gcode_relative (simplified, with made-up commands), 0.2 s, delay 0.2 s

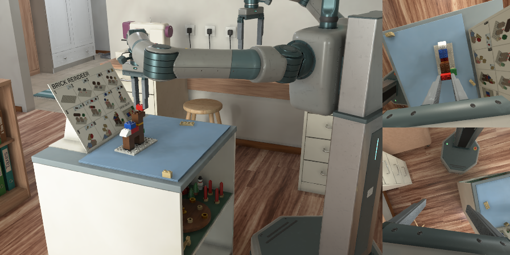R 507 -127 330, 0 0 -100, 0 100 0, 128. L 561 483 168, 0 0 -100, 96 28 0, 30. Camera -719 1439 685, 67 -65 -36, -70 -72 -2

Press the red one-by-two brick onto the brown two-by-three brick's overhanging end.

T1 G91 G1 X-0.3 Y-0.3 Z0.1
T2 G91 G1 X0.1 Y-0.3 Z-3.7 A0.0 B0.0 C0.0 S0.4
